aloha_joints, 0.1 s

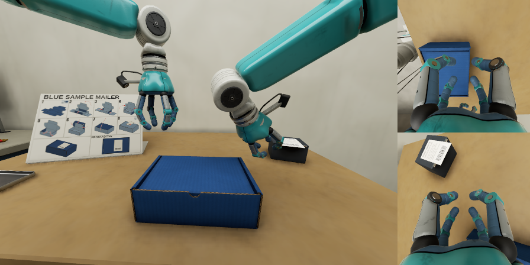R joints 104 29 -108 90 76 -93 -53, 530 -191 114, 36 -62 -69, -56 45 -70, 33, tips 0 -23 123, 23 0 123, 0 23 123, -23 0 123. L joints 103 38 -88 79 107 -83 -80, 519 106 180, 0 1 -100, 75 66 1, 43, tips 0 28 123, 28 0 123, 0 -28 123, -28 0 123. Torso joints 403. Base. Head 0 14. Camera 171 0 245, 97 0 -25, 0 -100 0
[1.790, 0.669, -1.532, 1.375, 1.864, -1.450, -1.391, 0.34, 0.000, 0.028, 0.123, 0.028, 0.000, 0.123, 0.000, -0.028, 0.123, -0.028, 0.000, 0.123, 1.822, 0.506, -1.889, 1.580, 1.319, -1.621, -0.917, 0.26, 0.000, -0.023, 0.123, 0.023, 0.000, 0.123, 0.000, 0.023, 0.123, -0.023, 0.000, 0.123, 0.403, 0.000, 0.000, 0.000, 0.001, 0.249]

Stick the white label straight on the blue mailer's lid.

[1.790, 0.669, -1.532, 1.375, 1.864, -1.450, -1.391, 0.34, 0.000, 0.028, 0.123, 0.028, 0.000, 0.123, 0.000, -0.028, 0.123, -0.028, 0.000, 0.123, 1.831, 0.551, -1.946, 1.661, 1.221, -1.577, -1.011, 0.26, 0.000, -0.023, 0.124, 0.023, 0.000, 0.123, 0.000, 0.023, 0.123, -0.023, 0.000, 0.123, 0.403, 0.000, 0.000, 0.000, 0.002, 0.249]
